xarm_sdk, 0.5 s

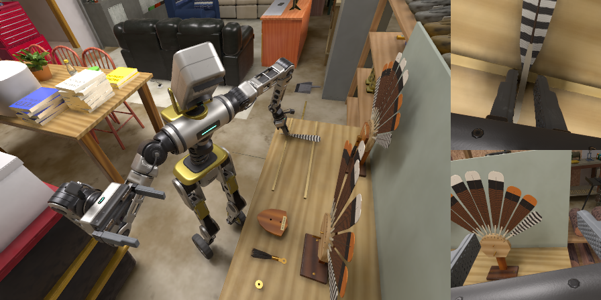R 367 -360 588, 83 56 -7, 56 -82 11, 110. L 84 601 34, 38 20 -90, 47 -88 0, 20. Base. Camera 686 -357 1015, -57 42 -71, 67 73 -10
right.set_servo_cartesian([366.8, -360.0, 588.0, 122.8, -82.6, 91.2])
right.set_gripper_position(850)
left.set_servo_cartesian([83.6, 601.4, 34.4, 180.0, -25.4, 28.2])
left.set_gripper_position(153)
base.move(0.0, 0.0, 0.0)

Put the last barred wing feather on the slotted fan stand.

right.set_servo_cartesian([366.8, -360.1, 587.9, 122.8, -82.6, 91.2])
left.set_servo_cartesian([83.3, 601.8, 24.6, 180.0, -25.5, 28.2])
